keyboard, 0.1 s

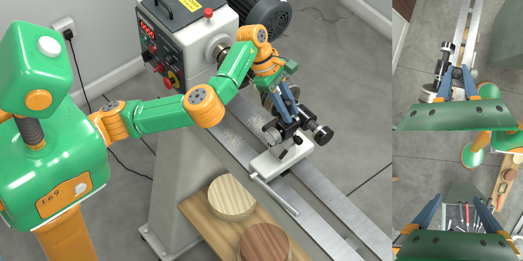R -441 1114 487, 0 100 0, 80 0 60, 80. L 175 1241 965, 41 86 -29, -59 1 -81, 21. Camera 2422, -3 80 60, 100 4 0

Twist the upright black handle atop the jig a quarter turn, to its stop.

L> e3 x21
